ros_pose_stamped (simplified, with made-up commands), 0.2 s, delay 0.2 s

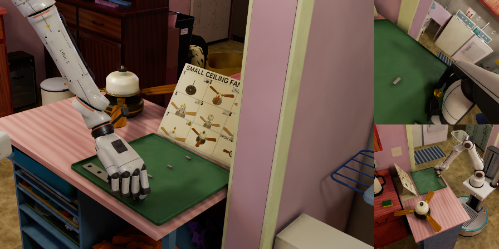R 218 -488 2, 0 0 -100, -33 -94 0, 19, tips 24 38 154, 24 95 156, 9 62 105, -14 57 94, -31 56 85. Base. Camera -763 -1047 765, 84 33 -42, 39 -92 6
pose: {position: {x: 0.2185, y: -0.4880, z: 0.0023}, orientation: {x: 0.986, y: -0.166, z: -0.001, w: 0.001}}
gripper: {position: 0.0192}
thumb: {thumb_x: 0.0240, thumb_y: 0.0378, thumb_z: 0.1544}
index: {index_x: 0.0243, index_y: 0.0950, index_z: 0.1564}
middle: {middle_x: 0.0091, middle_y: 0.0616, middle_z: 0.1053}
ring: {ring_x: -0.0141, ring_y: 0.0575, ring_z: 0.0940}
little: {little_x: -0.0306, little_y: 0.0557, little_z: 0.0847}
base: {forward: 0.0000, left: 0.0000, turn_left: 0.000}

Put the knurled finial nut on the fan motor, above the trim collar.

pose: {position: {x: 0.2182, y: -0.4879, z: 0.0022}, orientation: {x: 0.986, y: -0.167, z: -0.001, w: 0.001}}
gripper: {position: 0.0009}
thumb: {thumb_x: 0.0241, thumb_y: 0.0505, thumb_z: 0.1544}
index: {index_x: 0.0254, index_y: 0.0818, index_z: 0.1565}
middle: {middle_x: 0.0091, middle_y: 0.0616, middle_z: 0.1054}
little: {little_x: -0.0303, little_y: 0.0557, little_z: 0.0848}
